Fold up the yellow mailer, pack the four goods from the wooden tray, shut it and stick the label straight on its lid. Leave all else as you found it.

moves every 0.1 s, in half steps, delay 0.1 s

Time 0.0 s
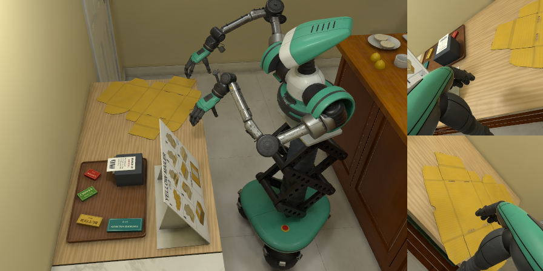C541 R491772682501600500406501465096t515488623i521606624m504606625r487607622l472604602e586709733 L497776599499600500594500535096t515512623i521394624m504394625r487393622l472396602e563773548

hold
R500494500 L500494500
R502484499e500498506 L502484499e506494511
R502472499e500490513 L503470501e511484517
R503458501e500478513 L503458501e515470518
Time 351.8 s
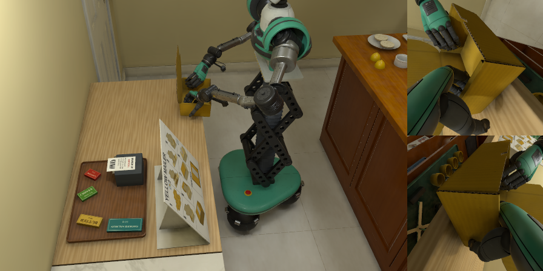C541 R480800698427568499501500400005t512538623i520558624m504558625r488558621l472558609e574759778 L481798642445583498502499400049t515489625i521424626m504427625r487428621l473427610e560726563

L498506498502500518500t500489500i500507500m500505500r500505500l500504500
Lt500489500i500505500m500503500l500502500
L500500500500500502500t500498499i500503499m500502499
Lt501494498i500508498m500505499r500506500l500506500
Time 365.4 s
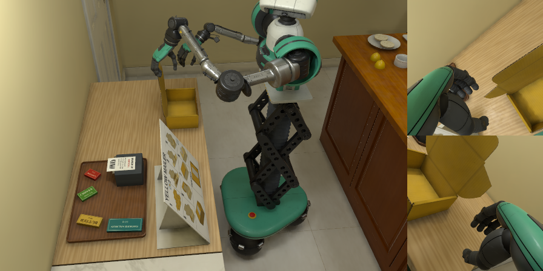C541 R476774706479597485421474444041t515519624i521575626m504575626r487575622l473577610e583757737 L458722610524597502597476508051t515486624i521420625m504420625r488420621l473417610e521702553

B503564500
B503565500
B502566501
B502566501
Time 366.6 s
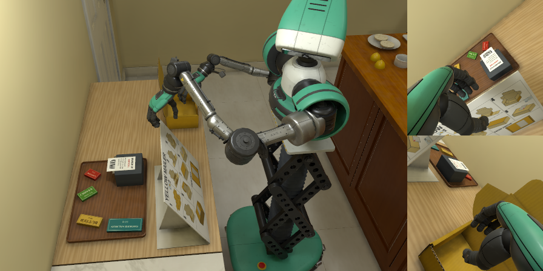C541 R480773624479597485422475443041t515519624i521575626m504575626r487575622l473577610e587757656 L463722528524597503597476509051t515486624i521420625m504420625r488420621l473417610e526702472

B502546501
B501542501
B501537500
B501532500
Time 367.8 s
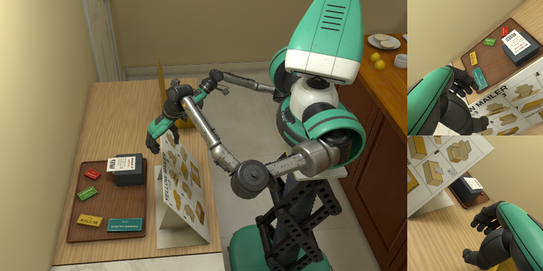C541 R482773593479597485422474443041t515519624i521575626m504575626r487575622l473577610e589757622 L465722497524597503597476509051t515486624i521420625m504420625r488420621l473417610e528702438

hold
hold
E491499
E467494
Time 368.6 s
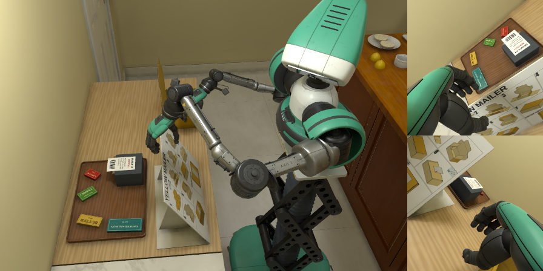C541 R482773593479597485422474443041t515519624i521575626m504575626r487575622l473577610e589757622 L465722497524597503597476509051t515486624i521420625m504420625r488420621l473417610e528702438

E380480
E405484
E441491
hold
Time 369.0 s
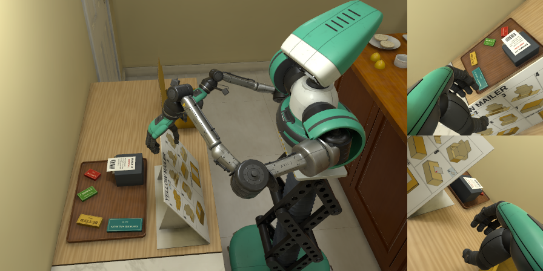C541 R482773593479597485422474443041t515519624i521575626m504575626r487575622l473577610e589757622 L465722497524597503597476509051t515486624i521420625m504420625r488420621l473417610e528702438

hold
hold
hold
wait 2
L481526510502500488500t500499500m500501500r500501500l500501500
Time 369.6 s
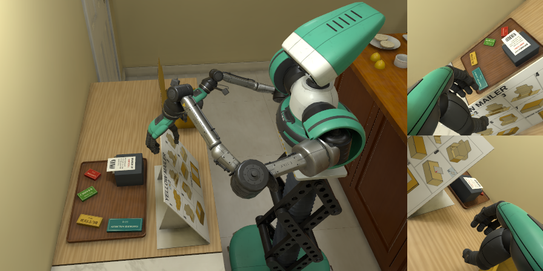C541 R482773593479597485422474443041t515519624i521575626m504575626r487575622l473577610e589757622 L465722497524597503597476509051t515486624i521420625m504420625r488420621l473417610e528702438

L461552520502500475500t500498500i500502500m500502500r500502500
L455566526502500471500t501494500i499503500l500503500
L459562526502500475500t500498500i500502500m500502500r500502500l500501500
L481556519502500482500t500496500i500502500m500502500r500502500l500503500
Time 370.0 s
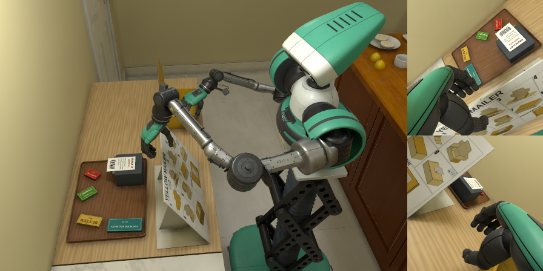C541 R482773593479597485422474443041t515519624i521575626m504575626r487575622l473577610e589757622 L459730501537593504592462509048t515484624i521422625m504421625r488421621l473418610e525703447

L501550509501500490500t501488498i500506499m500504499r500503500l499503500
L516544503500500494500t500499500i500501500m500501500
L521540501499500496500t500492499i500505500m500504500
L519534500t499506501i500499501m500500501l500501500
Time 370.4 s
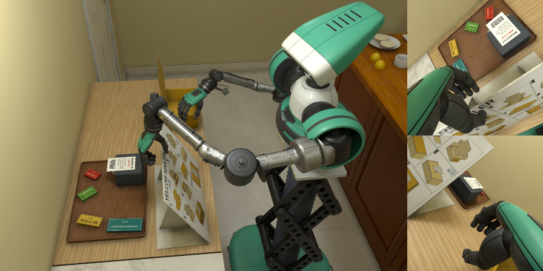C541 R482773593479597485422474443041t515519624i521575626m504575626r487575622l473577610e589757622 L458741503547588505588453508035t516476623i521426625m504425625r488424622l472422610e523707453

L515528501
L508516501m500499500
L504506501
hold
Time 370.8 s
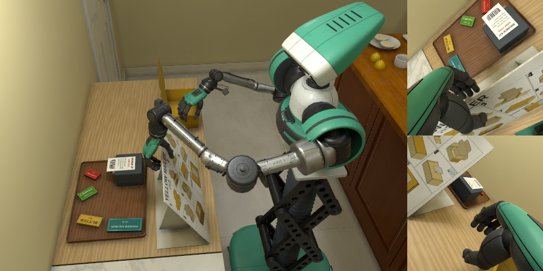C541 R482773593479597485422474443041t515519624i521575626m504575626r487575622l473577610e589757622 L461747504548588505587452508041t515481624i521425626m504425626r488424622l472422610e525711450

Lt500497500i500503500m500503500r500503500l500502500
Lt500495500i500506500m500505500r500505500l500504500
Lm500505500
Lt500496500i500506500m500505500r500505500l500504500
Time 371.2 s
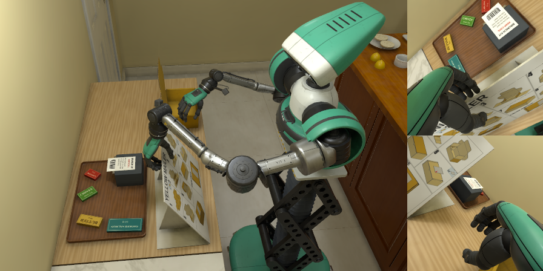C541 R482773593479597485422474443041t515519624i521575626m504575626r487575622l473577610e589757622 L461747504548588505587452508034t515478624i521429626m504428625r488428622l472425609e525711450

Lt500496500i500506500m500505500r500505500l500505500
Li500506500m500505500r500505500
Lt500496500i500506500m500506500r500505500l500505500
Lt500496500i500506500m500506500r500505500l500505500
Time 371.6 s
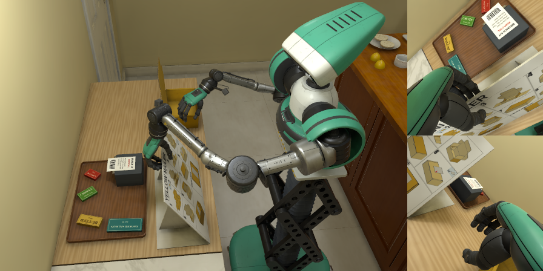C541 R482773593479597485422474443041t515519624i521575626m504575626r487575622l473577610e589757622 L461747504548588505587452508024t515474624i521436626m504434625r488434622l472430610e525711450

Lt500496500i500506500m500506500r500505500l500506500
Lt500496500i500506500m500506500r500505500l500506500
Lt500496500i500506500m500506500r500505500l500506500
Lt500496500i500506500m500506500r500505500l500506500
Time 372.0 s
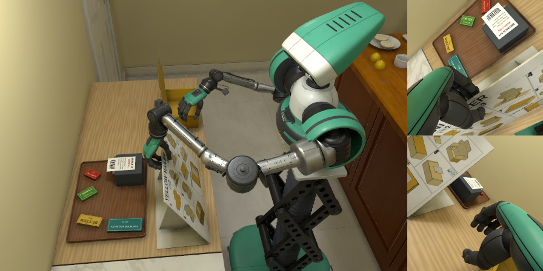C541 R482773593479597485422474443041t515519624i521575626m504575626r487575622l473577610e589757622 L461747504548588505587452508012t515469624i521444626m504442626r488440622l472437610e525711450

Lt500496500i500505499m500506499r500505500l500506500
Lt500496500i500504499m500505499r500505500l500506500
Lt500495500i500502499m500503500r500505500l500505500
Lt500495500
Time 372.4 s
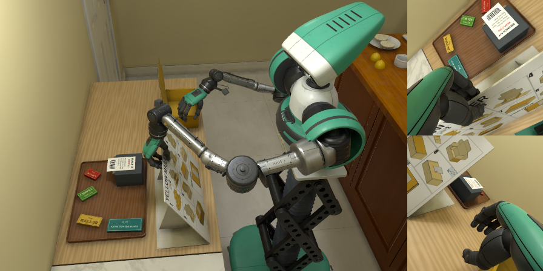C541 R482773593479597485422474443041t515519624i521575626m504575626r487575622l473577610e589757622 L461747504548588505587452508002t515465624i521448626m504448625r488446622l472445610e525711450

Lt500494498i499504499m501502499r500506500l500505500
L500494500t502484494i499511496m501505497
L500490500t503474488i498517493m501509495r500504498
L500486500t504471486i498516492r501506497
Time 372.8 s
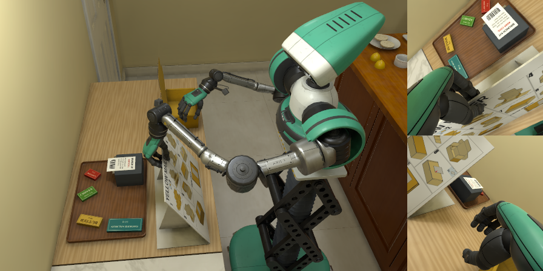C541 R482773593479597485422474443041t515519624i521575626m504575626r487575622l473577610e589757622 L461747504548588505587452508000t515463624i521449625m504449625r487450623l472450610e525711450

L502486501t503470486i497517492m501509496
L500490500r501504498
L500492500r501504498
hold
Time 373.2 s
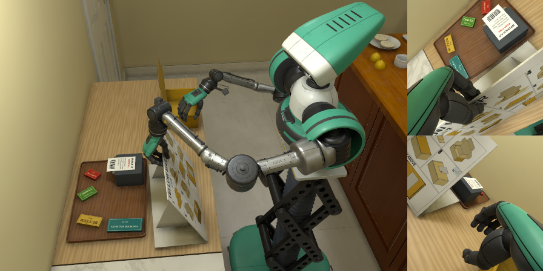C541 R482773593479597485422474443041t515519624i521575626m504575626r487575622l473577610e589757622 L461745504548588505587452508000t516462624i521450625m506450625r488451622l472450610e524710450

hold
L510496497501502496500
L518492491501506492500
L521490482501508492500
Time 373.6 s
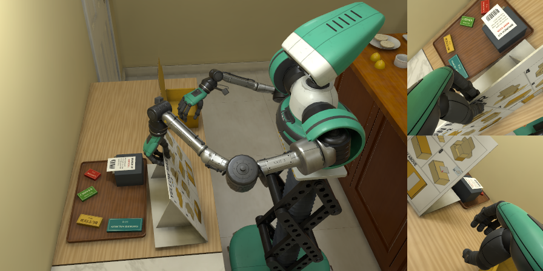C541 R482773593479597485422474443041t515519624i521575626m504575626r487575622l473577610e589757622 L462744503549587505587451507000t516462624i521449626m506450625r488451621l472450610e525710450

L519490471500506494500
L514492454500504494500e510494467
L511492440
L508492431
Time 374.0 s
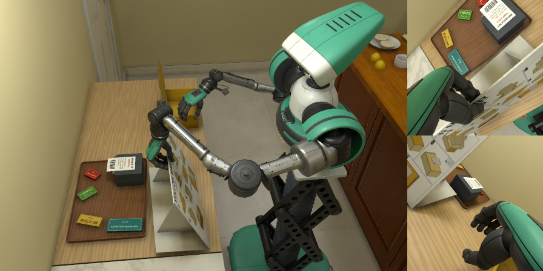C541 R482774593479597485422474443041t515519624i521575626m504575626r487575622l473577610e589758622 L466743496553585503585447504000t516462624i521449626m506450625r488452621l472451610e526710445

L508492429499502497500
L508494424i498518491m499509495r500501500
L506496417501500498500
L506498413
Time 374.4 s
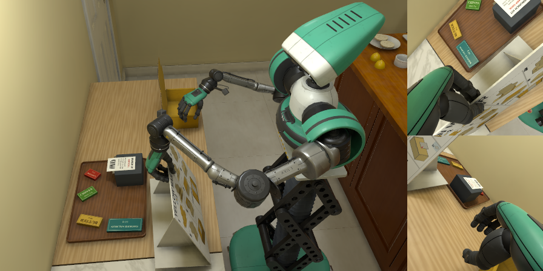C541 R482773593479597485422474443041t515519624i521575626m504575626r487575622l473577610e589758622 L468742480554584502584446503000t516462624i521449626m505451625r488452621l472451610e530710435

L506500411
L506498411i497518492m501507496r500502499
L506498413e529492461
L507498413e528490463
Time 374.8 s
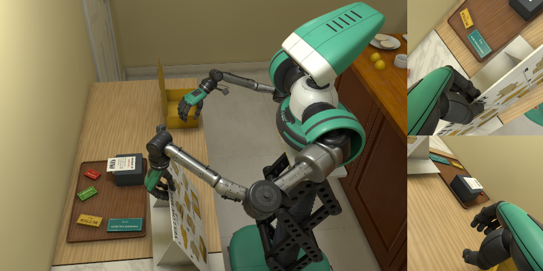C541 R482773593479597485422474443041t515519624i521575626m504575626r487575622l473577610e589758622 L469742461554584503584446503000t516462624i522449626m504451625r488452621l472451610e537711426

L506498413e526492469
L506498411e527494471
L506498411e524492475
L506500411
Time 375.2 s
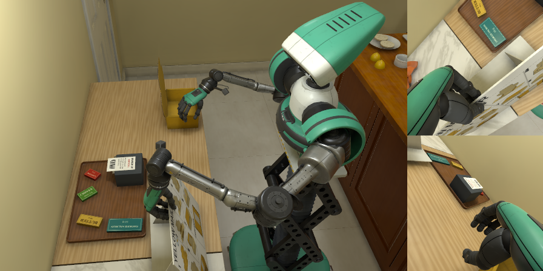C541 R482773593479597485422474443041t515519624i521575626m504575626r487575622l473577610e589757622 L470742442554584503584446503000t516462624i522450626m504451625r487452621l472451610e543709419

L506498413
L506498413
L507498415
L507500426
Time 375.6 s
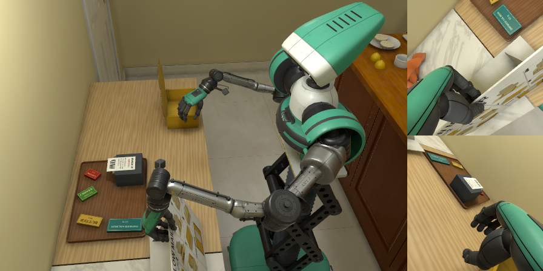C541 R482773593479597485422474443041t515519624i521575626m504575626r487575622l473577610e589758622 L471742423554584503584446503000t516462624i522450626m504451625r487452621l472451610e547708415

L504502440
L502506458
L500508470
L500510477498498499500
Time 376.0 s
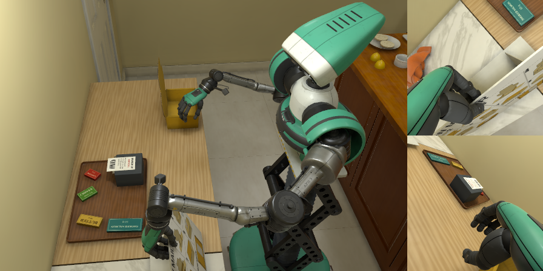C541 R482773593479597485422474443041t515519624i521575626m504575626r487575622l473577610e589758622 L472744412554584503584446503000t516462624i522450626m504451625r487452621l472451610e548707413

L501510479
L502510488
L501510496
L500510500
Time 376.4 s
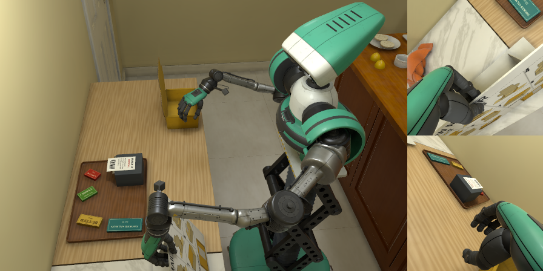C541 R482773593479597485422474443041t515519624i521575626m504575626r487575622l473577610e589758622 L472746408554584503584446504000t516462624i522450626m504450625r487452621l472451610e548707413

L502508501
L502504501i497518491m500508495r501503499
hold
hold
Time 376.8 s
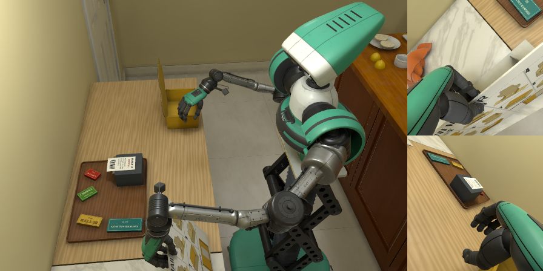C541 R482773593479597485422475443041t515519624i521575626m504575626r487575622l473577610e589758622 L472747408554584502584446504000t516462624i521450626m503451625r487452622l472451610e548708413

Lm502507496r501504498
L500500500t502477490i499514494m502505497r501503499
Lt501492497i500505498m500502499r500501500
Lt500501500i501500500m499500500r500499500l500499500
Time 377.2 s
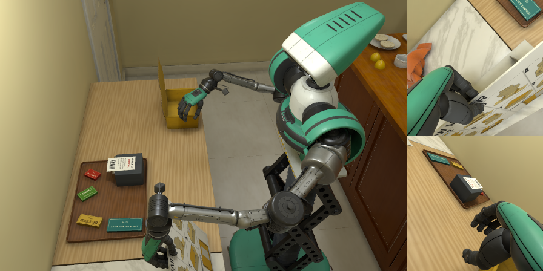C541 R482773593479597485422474443041t515519624i521575626m504575626r487575622l473577610e589758622 L472748408554584502584446504000t515462624i517450625m504450625r488452622l472451610e548708413

Lt500501500i502499500m499499500r500499500l500498500
Lt500501500i501498500m499498500r500498500l500497500
Lt500502500i501498500m499497500r500497500l500497500
Lt500505500i501493500m500493500r500492500l499493500
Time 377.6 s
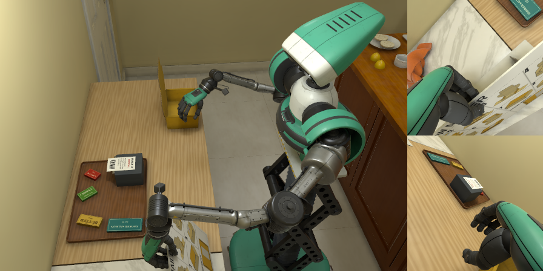C541 R482773593479597485422474443041t515519624i521575626m504575626r487575622l473577610e589758622 L472748408554584502584446504002t515465624i519447626m502448625r488450622l473448610e548708413

Li501493500m501493500r500492500l500493500
Lt500501500m501494500r500492500
Lt500498500m501497500l500495500
Lt500499500i500497500m501496500r500495500l500494500
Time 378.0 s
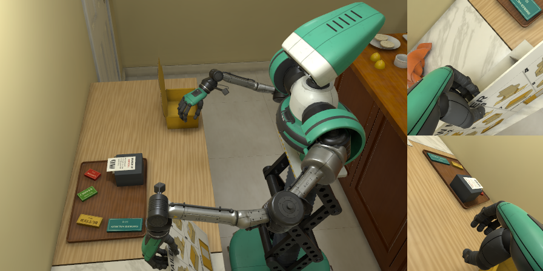C541 R482773593479597485422474443041t515519624i521575626m504575626r487575622l473577610e589758622 L472747408554584502584446504013t515468624i521440626m503441625r488441622l473441610e548708413

Lt500504500i500494500m501494500r500493500l500493500
Ll500493500
hold
hold
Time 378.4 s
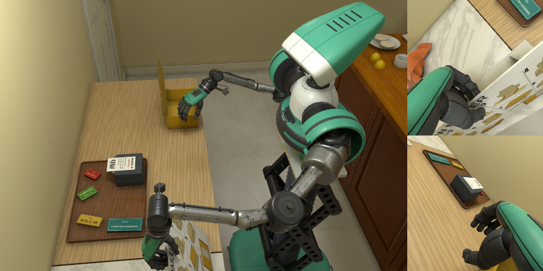C541 R482773593479597485422474443041t515519624i521575626m504575626r487575622l473577610e589758622 L472747408554584502584446504021t515471625i521435626m504435625r488434622l473433610e548708413

hold
L500496500t500502500i500498500m500498500r500499500l500498500
L492484499t500506500i500495500m500495500r500495500l500495500
L483472500t500502500i500498500m500498500r500498500l500499500
L479468499501500503500t500506500i500494500m500494500r500494500l500495500
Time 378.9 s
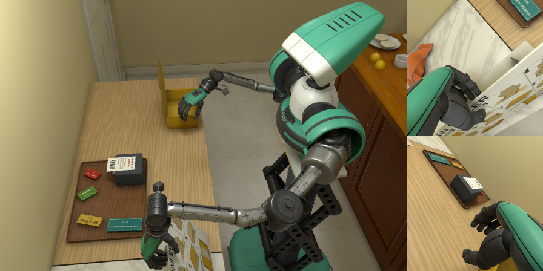C541 R482773593479597485422474443041t515519624i521575626m504575626r487575622l473577610e589758622 L471745408554584502584446504029t515475624i521431626m504432625r488431622l473428610e547707414

L478468496498498506500t500502500i500498500m500498500r500498500l500498500
L480468491495496513500t500507500i500493500m500493500r500493500l500493500
L482472485494492523500t500502500i500499500m500499500r500499500l500498499
L485476478493488531500t500507500i500494500m500494500r500494500l500494499e537500467
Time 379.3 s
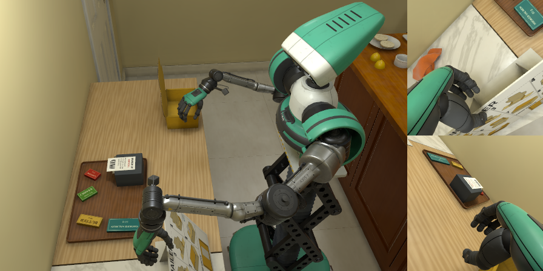C541 R482774593479597485422475443041t515519624i521575626m504575626r487575622l473577610e589758622 L466739407548588502587452507038t515479624i521426626m504427625r488426622l473424610e544704416

L485478476492488533500t500502500i500499500m500498500r500499500l500499500e544502465
L485478478492488533500t500507500i500493500m500493500r500493500l500493500
L484480479492488533500t500501500i500499500m500499500r500499500l500499500
L484478479492488535500t500506500i500494500m500494500r500494500l500494500
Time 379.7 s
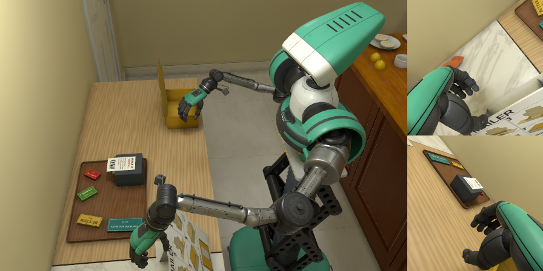C541 R482773593479597485422474443041t515519624i521575626m504575626r487575622l473577610e589758622 L461735402526597500595475517048t515485625i521422626m504421625r488421622l473419609e552704410

L484480479492488535500t500502500i500499500m500499500r500499499l500499500
L485478478492486535500t500506500i500494500m500494500r500494499l500497500
L485480478492486533500t501502500i500498500m500498500r500498500
L485480478490488533500t501505500i500494500m500494500r500494500l500497500
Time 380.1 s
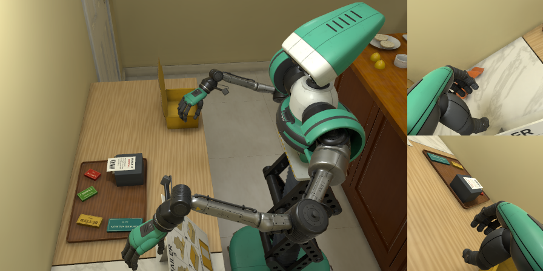C541 R482773593479597485422474443041t515519624i521575626m504575626r487575622l473577610e589758622 L457730397500600495596501527057t514489625i521417626m504417625r488417621l473416609e561706405

L484482479490488535500t500502500i500498500m500498500r500498500l500497500
L484482479492488535500t500505500i500495500m500495500r500495500l500497500
L484482479492488535500t500503500i500498500m500498500r500498500l500496500
L484482479492488535500t500505500i500496500m500495500r500496500l500496499
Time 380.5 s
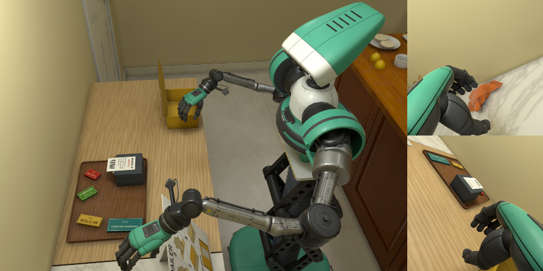C541 R482773593479597485422474443041t515519624i521575626m504575626r487575622l473577610e589758622 L453726392476596488590527535065t515493625i521413626m504413625r487412622l473412609e568707401

L485484482493488531500m500497500r500497500l500497499
L489490488495492520500
L495496496497498508500
hold
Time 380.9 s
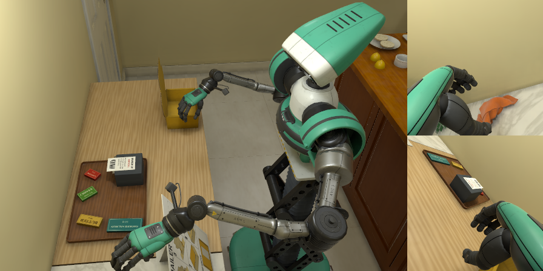C541 R482773593479597485422474443041t515519624i521575626m504575626r487575622l473577610e589758622 L449723389460590481581544539072t515497625i521410626m504409625r487409622l473409609e572708400

hold
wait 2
Le496522505
Le490536509
L500500500e489542513
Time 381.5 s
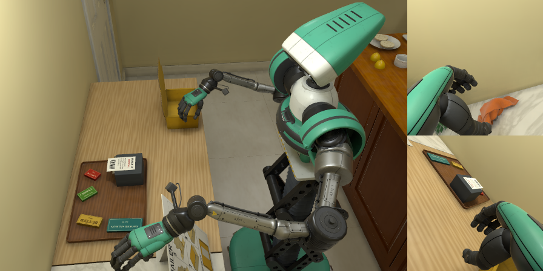C541 R482773593479597485422474443041t515519624i521575626m504575626r487575622l473577610e589758622 L449723389460590481581544538072t515497625i521410626m504409625r487409622l473409609e572709401

Le486540514
L499500502e488544517
Le482548521
Le481548525
